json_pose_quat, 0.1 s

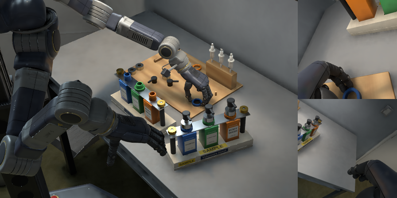R 270 -521 384, 0 0 -100, 98 20 0, 96, tips 15 -12 123, 21 106 124, 4 106 125, -13 107 122, -28 104 102. L 579 47 24, 0 0 -100, -80 59 0, 37, tips 15 -20 124, 24 -71 125, 6 -71 125, -10 -40 66, -21 -39 60. Base. Camera 212 -1287 1160, 10 77 -63, 98 -19 -7
{"right": {"position": [0.270, -0.521, 0.384], "rotation": [0.002, -0.634, -0.774, -0.001], "gripper": 0.096, "thumb": [0.015, -0.012, 0.123], "index": [0.021, 0.106, 0.124], "middle": [0.004, 0.106, 0.125], "ring": [-0.013, 0.107, 0.122], "little": [-0.028, 0.104, 0.102]}, "left": {"position": [0.579, 0.047, 0.024], "rotation": [0.000, 0.450, -0.893, 0.000], "gripper": 0.037, "thumb": [0.015, -0.020, 0.124], "index": [0.024, -0.071, 0.125], "middle": [0.006, -0.071, 0.125], "ring": [-0.010, -0.040, 0.066], "little": [-0.021, -0.039, 0.060]}, "base": [0.000, 0.000, 0.000]}

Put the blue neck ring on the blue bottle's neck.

{"right": {"position": [0.271, -0.521, 0.384]}, "left": {"position": [0.580, 0.047, 0.024], "rotation": [0.000, 0.446, -0.895, 0.000], "gripper": 0.020, "thumb": [0.015, -0.022, 0.124], "index": [0.024, -0.069, 0.125], "middle": [0.006, -0.068, 0.125], "ring": [-0.010, -0.040, 0.065]}}
